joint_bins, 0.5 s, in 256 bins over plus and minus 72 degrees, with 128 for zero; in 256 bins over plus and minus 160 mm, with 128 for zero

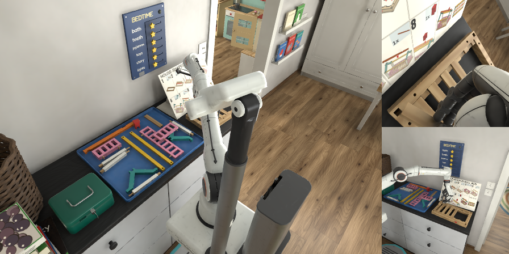R joints 40 57 41 -51 103 12, 558 -481 106, -30 43 -85, -4 -90 -44, 3, tips 20 53 176, 33 75 178, 9 81 179, -15 61 80, -31 59 73. Torso joints 571. Base. Camera -239 529 1086, 48 -57 -67, -75 -66 2

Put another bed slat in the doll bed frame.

139 123 138 130 85 163 0 128 128 128 128 128 128 128 128 128 128 128 128 128 128 128 128 128 128 128
